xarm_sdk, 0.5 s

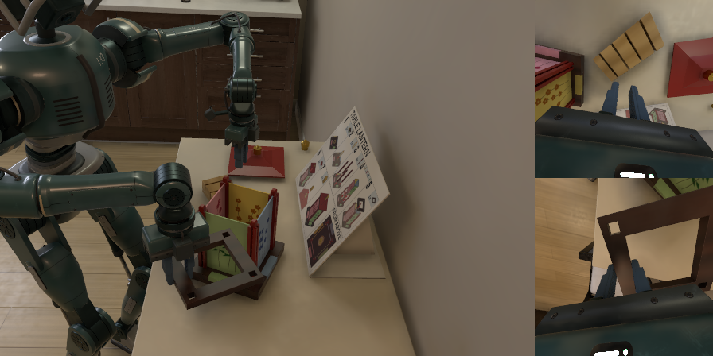R 548 -223 199, 0 0 -100, 55 84 0, 27. L 414 229 163, 0 0 -100, -13 99 0, 19. Base. Camera 981 -742 895, -37 73 -57, 88 48 5
right.set_servo_cartesian([548.0, -222.8, 199.5, -179.9, 0.2, 146.6])
right.set_gripper_position(211)
left.set_servo_cartesian([414.0, 229.0, 162.6, 180.0, 0.1, -172.5])
left.set_gripper_position(149)
base.move(0.0, 0.0, 0.0)

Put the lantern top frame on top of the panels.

right.set_servo_cartesian([541.8, -131.1, 244.0, -180.0, 0.2, 169.5])
right.set_gripper_position(3)
left.set_servo_cartesian([414.0, 229.1, 162.6, 180.0, 0.1, -172.4])
base.move(-0.1, 0.0, 0.0)
